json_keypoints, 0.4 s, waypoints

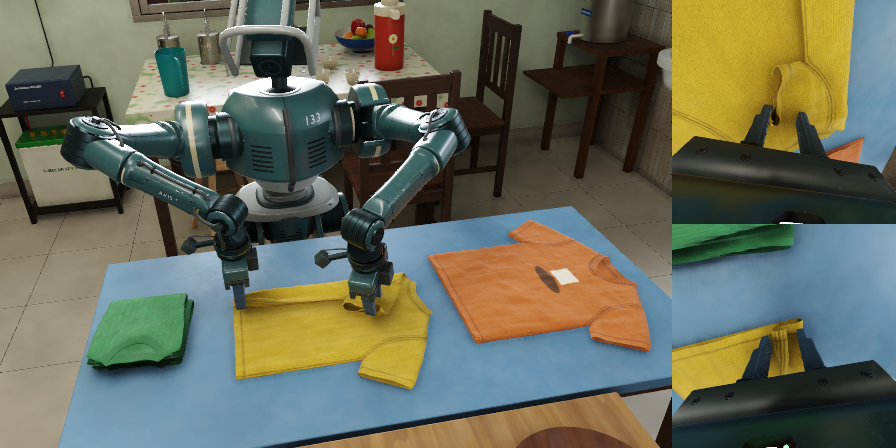R 406 -153 833, -12 -1 -99, -99 1 12, 36. L 491 108 836, -22 14 -96, -84 48 26, 36. Base. Camera 1388 -120 1578, -84 15 -52, 20 98 -4
{"right": {"points": [420.5, -152.7, 951.9, 434.1, -153.6, 829.5, 378.4, -153.0, 836.1]}, "left": {"points": [517.7, 90.9, 951.6, 468.1, 121.8, 843.2, 514.8, 94.8, 828.5]}, "base": [0.0, 0.0, 0.000]}

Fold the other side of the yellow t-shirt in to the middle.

{"right": {"points": [419.8, -152.1, 952.5, 436.8, -153.2, 830.5, 380.8, -152.6, 835.6]}, "left": {"points": [515.6, 93.0, 954.7, 470.8, 120.8, 843.3, 518.1, 93.4, 831.5]}, "base": [-0.1, 0.2, 0.000]}
